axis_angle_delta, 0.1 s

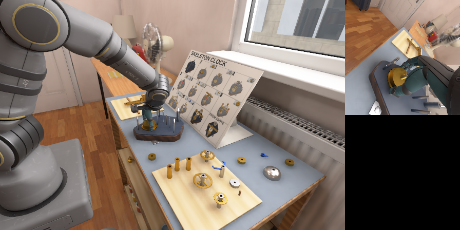R 426 131 45, 0 0 -100, 13 99 0, 57, tips 13 5 105, 20 74 106, 6 75 105. Base. Camera 220 -437 428, 42 76 -50, 88 -48 1

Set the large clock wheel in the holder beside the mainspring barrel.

position: 0.0 0.1 0.1; gripper: 6.2; thumb: 0.0 -0.4 0.0; index: 0.0 0.3 0.0; middle: 0.0 0.2 0.0
